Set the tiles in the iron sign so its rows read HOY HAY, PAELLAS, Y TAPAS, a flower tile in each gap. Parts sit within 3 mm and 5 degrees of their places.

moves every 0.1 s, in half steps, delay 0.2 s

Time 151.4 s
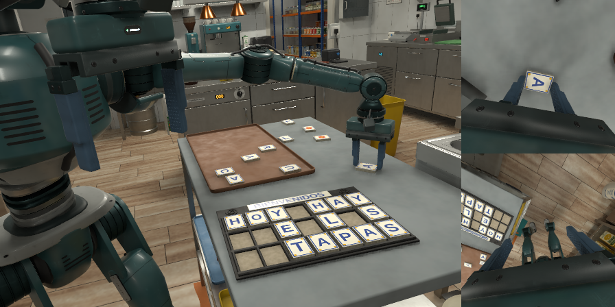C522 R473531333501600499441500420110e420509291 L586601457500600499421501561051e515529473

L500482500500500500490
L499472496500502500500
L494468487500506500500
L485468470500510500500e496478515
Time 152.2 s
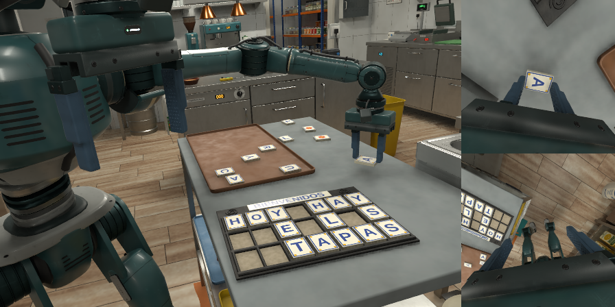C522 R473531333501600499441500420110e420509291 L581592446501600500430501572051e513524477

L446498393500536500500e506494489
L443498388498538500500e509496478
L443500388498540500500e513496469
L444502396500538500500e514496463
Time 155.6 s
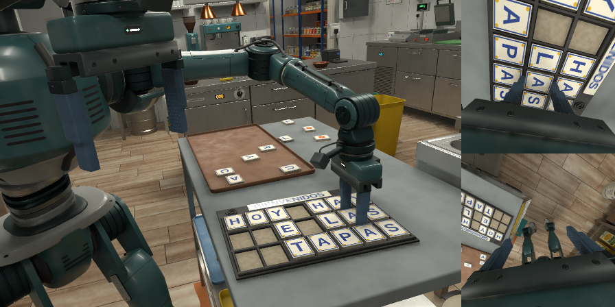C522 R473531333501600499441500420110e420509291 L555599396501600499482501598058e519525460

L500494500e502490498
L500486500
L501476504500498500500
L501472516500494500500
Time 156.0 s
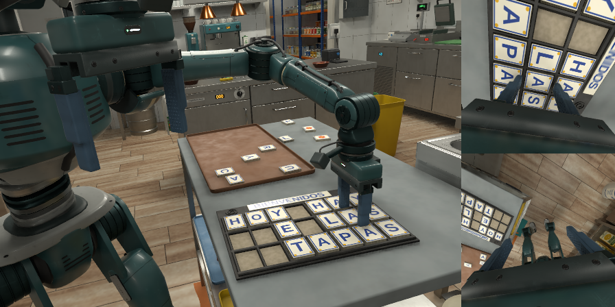C522 R473531333501600499441500420110e420509291 L555598396501600499482501598064e519524460

L502474534500486500500
L503480552500478500500
L504486574500470500500
L504490595500462500500
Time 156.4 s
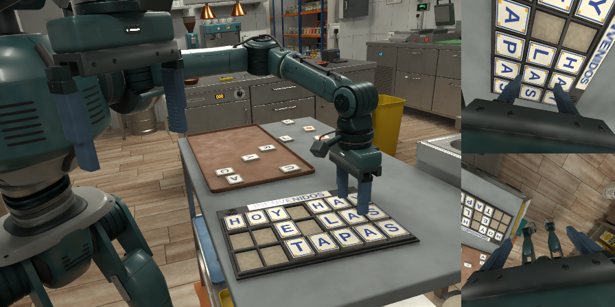C522 R473531333501600499441500420110e420509291 L555593401501600499476501597064e517522467

L504494611500456502500
L506498621500450502500
L507500627502448502500e452500579
L505502627502448500500e451500573
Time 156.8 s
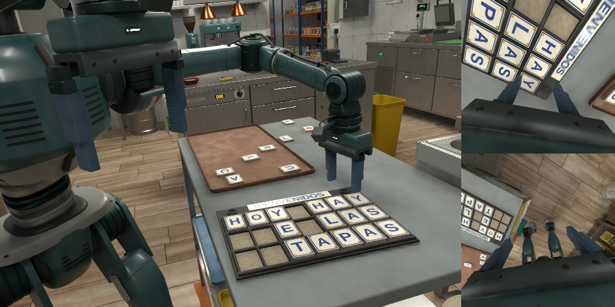C522 R473531333501600499441500420110e420509291 L557591425501600499445502583064e510522484

L505500627502448500500e449502569
L505500629500448500500e448506563
L505500627500448502500
L505500627500448502500
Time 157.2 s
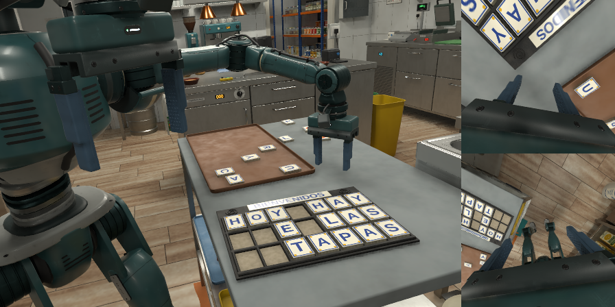C522 R473531333501600499441500420110e420509291 L558591448501600500420501560064e500523498

L505500627502448500500
L505500629502448500500
L505500629502448500500
L507500627500448500500
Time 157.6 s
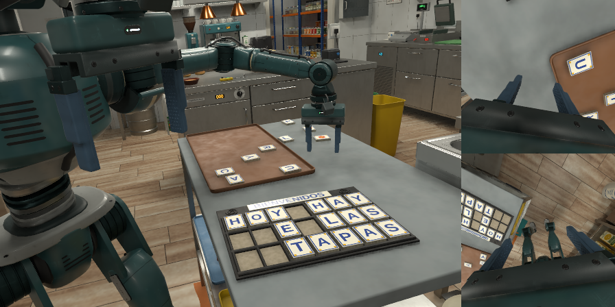C522 R473531333501600499441500420110e420509291 L559591475501600500403501526064e490524507

L506500621500450500500
L505500613502454500500
L504500597502462500500
L505502578502468500500
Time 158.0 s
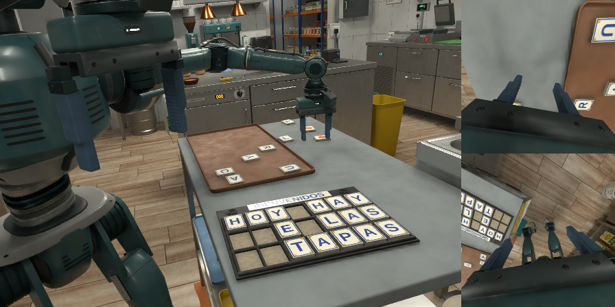C522 R473531333501600499441500420110e420509291 L561591504500600499401500485064e487524509

L504502560500474500500
L503502544500482500500
L501502530502488500500
L501502518502494500500
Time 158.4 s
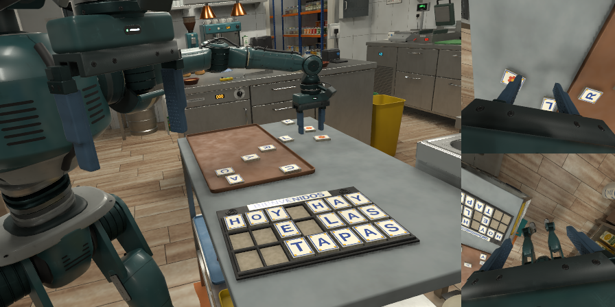C522 R473531333501600499441500420110e420509291 L562592517500600499406500467064e488524508

L499502508
hold
hold
hold
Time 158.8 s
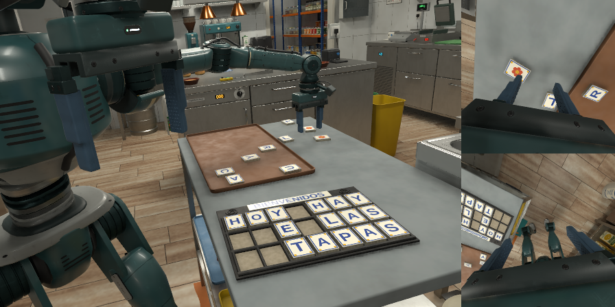C522 R473531333501600499441500420110e420509291 L562592520500600500407500464064e488524508

B498501498
B491505492
B480512483
B469519475
B459525467
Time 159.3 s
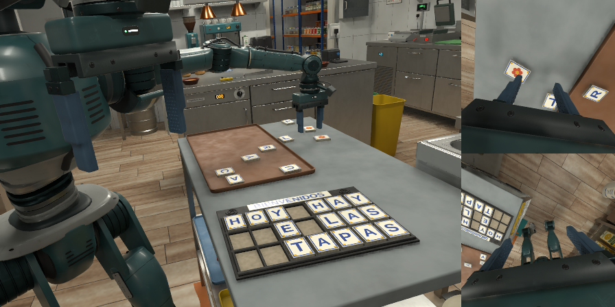C522 R471531334500600500439500420110e415509294 L562592520500600500406500465064e489524510

B453530461
B448533456
B446535454
B444536452
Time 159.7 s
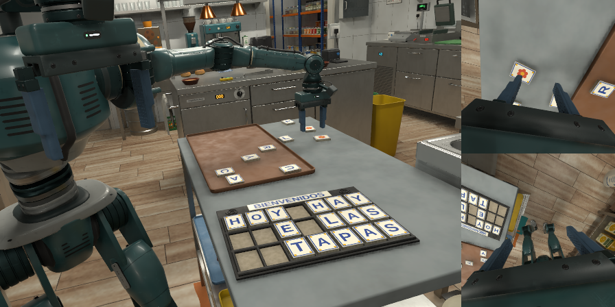C522 R455531346501600499432500427110e395509314 L565592522500600500403500475064e492524520

L500500502500498500500 B446535454
B448533457
B454529462
B462524468
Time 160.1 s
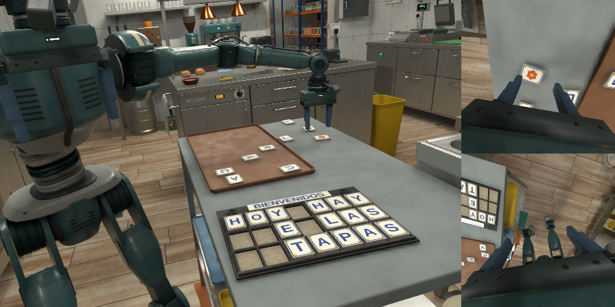C522 R436531368500600499421500438110e374509341 L571592525500600500401500489064e498524532

B472518475
B481512483
hold
hold
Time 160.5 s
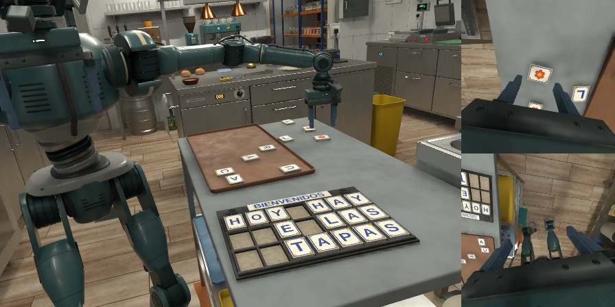C522 R427531380500600499417500444110e363509358 L574592526500600500400500497064e502524539

hold
hold
hold
hold
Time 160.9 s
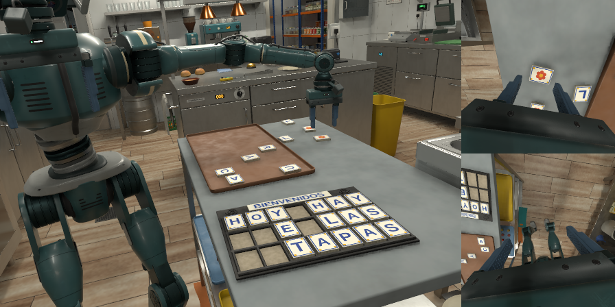C522 R427531379500600499417500445110e363509358 L575592525500600500400500497064e502524539

hold
L496514501
L492528501
L492536499
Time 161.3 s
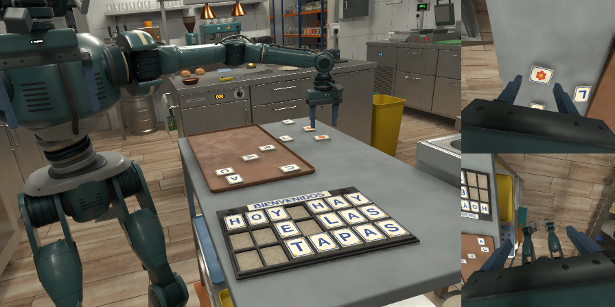C522 R427531379500600499417500444110e363509358 L575592525500600500400500497064e502524539

L494534499500502500500
L496526499
L498520500
L500514500
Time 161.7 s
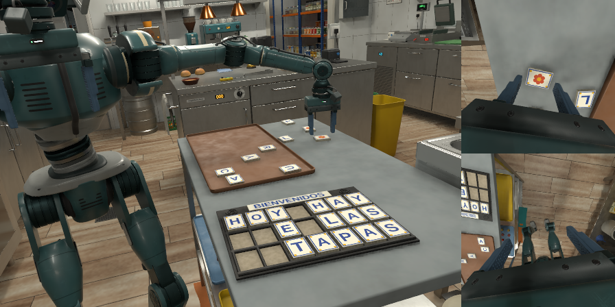C522 R427531380500600499417500444110e363509358 L573599525500600500400500498064e502524539

L500510500
hold
hold
hold
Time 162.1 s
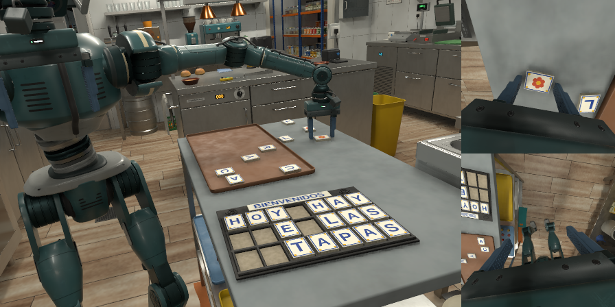C522 R427531380500600499417500444110e363509358 L573602525500600500400500498064e502524538

L500500502500500500460
L500500502500500500460
L500500500500500500460
L500500500500500500460
L500500500500500500490
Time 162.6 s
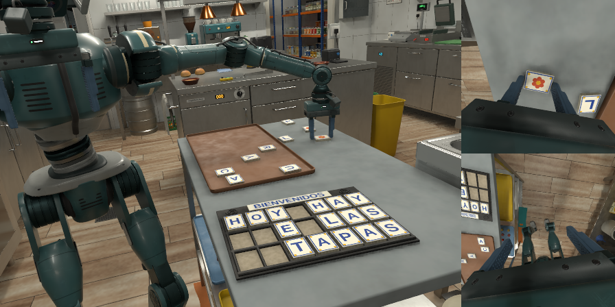C522 R427531380500600499417500444110e363509358 L573602526500600500400500498051e502524538

L500500500500500500490
L500494500500500500490
L500482500
L499470494500502500500
L495464483500504500500
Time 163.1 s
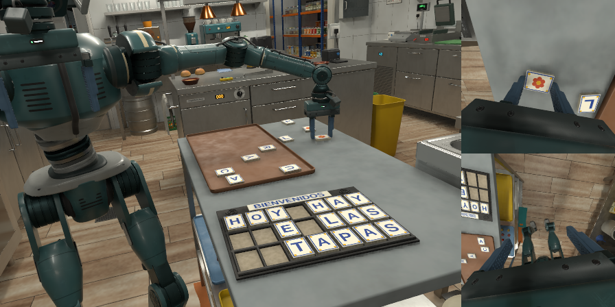C522 R427531380500600499417500444110e363509358 L573600526500600500400500498051e502524539

L488468467500510500500
L481474448500518500500
L474482427500524500500
L466488408500530502500
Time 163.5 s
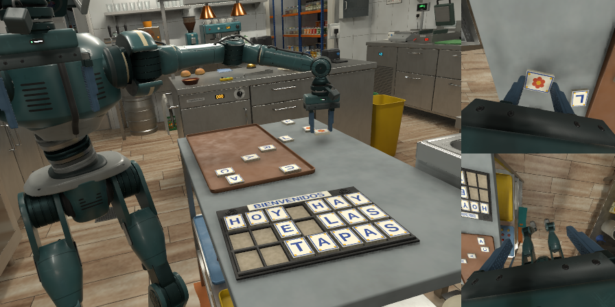C522 R427531380500600499417500444110e363509358 L570594519500600500400500505051e500523541

L460496395500536502500
L456500384498540502500
L455500378498542502500
L455500378498542500500
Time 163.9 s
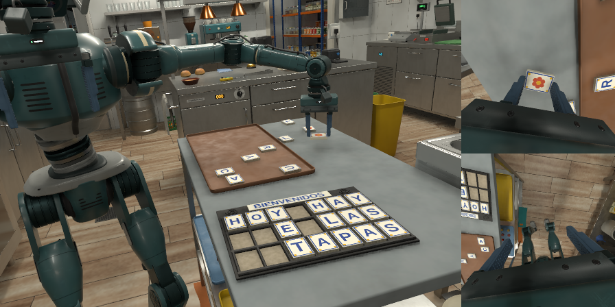C522 R427531380500600499417500444110e363509358 L561592495500600500406500533051e501523540

L455502376500542500500
L455502378500542500500
L455500376498542502500
L456500380498542502500e531500432
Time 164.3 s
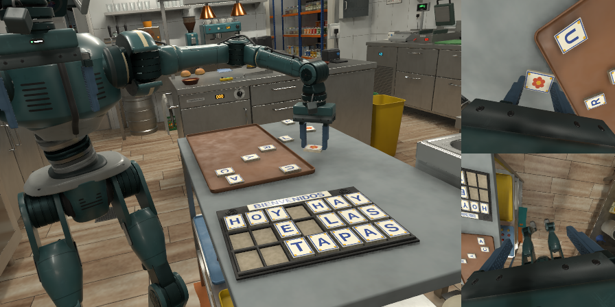C522 R427531380500600499417500444110e363509358 L553592472500600501418500558051e507524530

L455500378498542500500e530496424
L455500378500542500500e527496416
L455502378500542500500e522502411
L455500378498542500500e517504406
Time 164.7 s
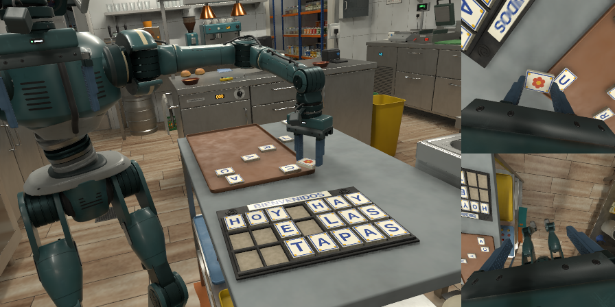C522 R427531380500600499417500445110e363509358 L543592447500600500440500580051e513524514

L456500382498540500500e511502405
L460502393500536500500
L466506408500530500500
L473510423498526500500
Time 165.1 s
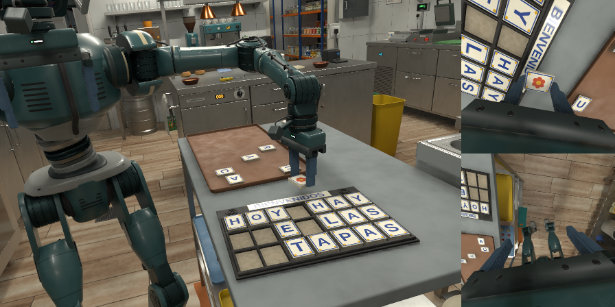C522 R427531380500600499417500444110e363509358 L534592422500600501465499594051e515525494

L478510441498520500500
L485508458500514500500
L491506473500510500500
L495506485
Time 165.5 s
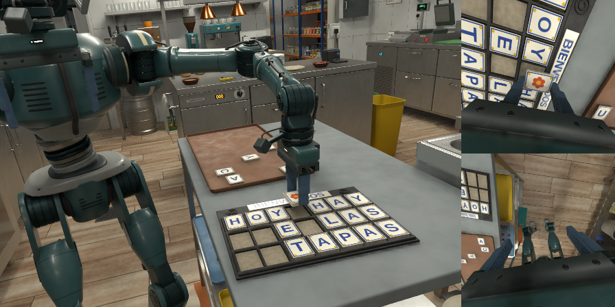C522 R427531380500600499417500444110e363509358 L528594409500600500480499598051e514526481

L497504492498502498500
hold
L500500500500500500500
hold
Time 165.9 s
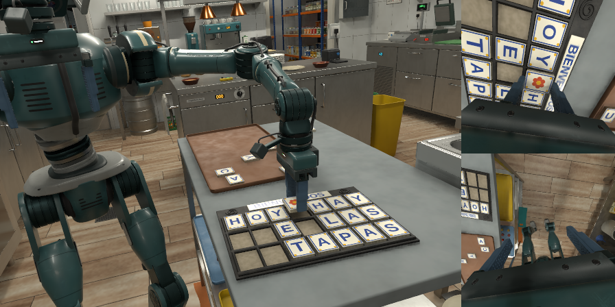C522 R427531380500600499417500444110e363509358 L528595407500600500483500598051e513527480

hold
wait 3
L506506499
L512512498498500498500
L510514498
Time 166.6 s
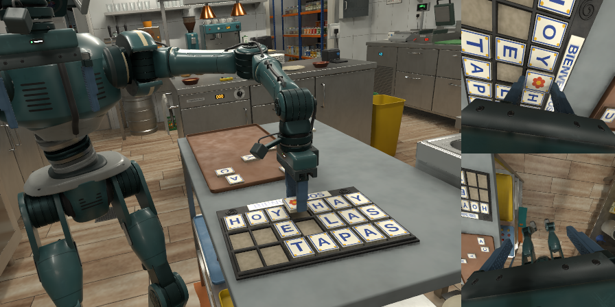C522 R427531380500600499417500444110e363509358 L528595407500600500482500598051e513527479

L504510501
L500508500
L500508500
L500508500
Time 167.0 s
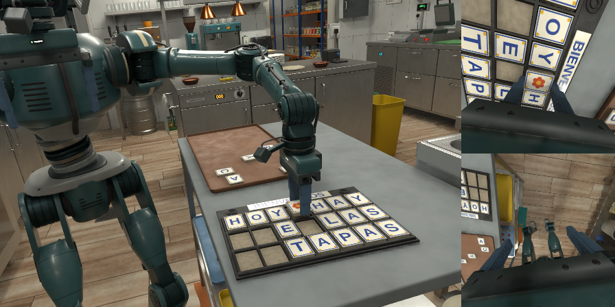C522 R427531380500600499417500444110e363509358 L529598407501600499483501598051e513528479

L500506500
hold
hold
hold
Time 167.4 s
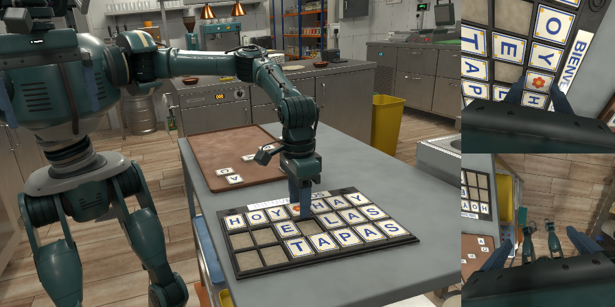C522 R427531380500600499417500444110e363509358 L529599407501600499482501598051e513529479

L500500500500500500514
L500500500500500500513
hold
hold
L500494500
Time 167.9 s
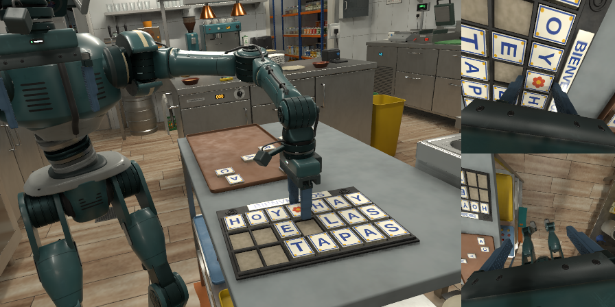C522 R427531380500600499417500444110e363509358 L529599407501600499482501598064e513529479

L500484500
L501474506
L501470516
L504472534e508480533
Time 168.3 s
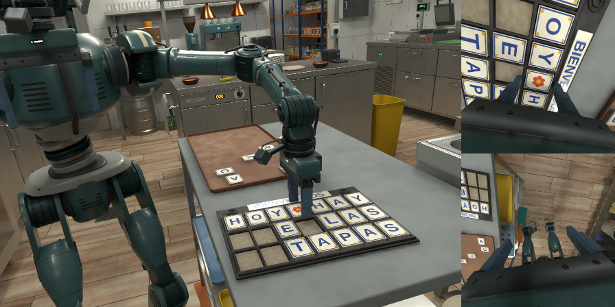C522 R427531380500600499417500444110e363509358 L529596407501600499483501598064e513528480

L505476552
L506484574500498500500
L510490594502496500500
L512496611502496500500
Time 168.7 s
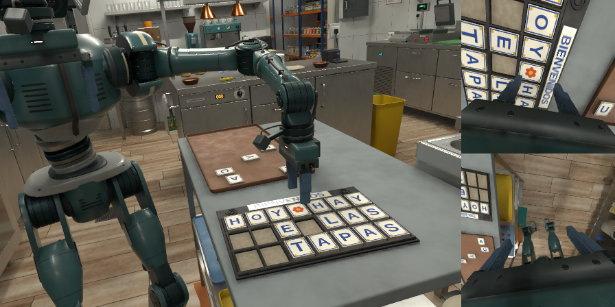C522 R427531379500600499417500444110e363510358 L530592415501600499482501598064e515524491

L512498622500496502500
L511500628500496502500
L511498628500496502500
L511500628502496502500
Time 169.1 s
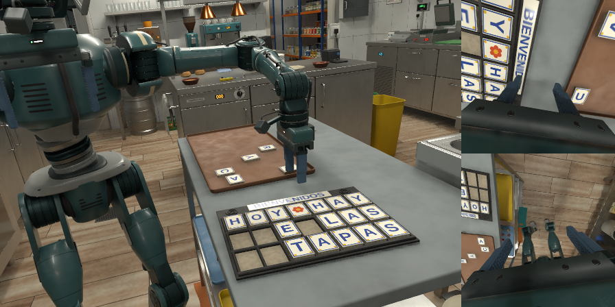C522 R427531380500600499417500444110e363510358 L533591439501600499479501598064e513524514

L511500628502496500500
L511500628502496500500
L513498628500496500500
L513498628500494502500
